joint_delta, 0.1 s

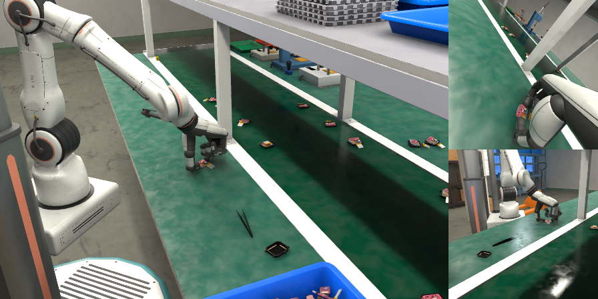R joints 76 -4 133 39 53 -117, 294 -352 748, 4 -1 -100, 98 -18 4, 17, tips 24 38 155, 25 91 157, 9 61 97, -14 57 87, -30 57 78. Torso joints 290. Camera -763 -921 1363, 82 38 -43, 41 -91 -3

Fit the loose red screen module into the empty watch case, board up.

R500498501500501500485t501505500i501496499m500500496r500501496l500501497
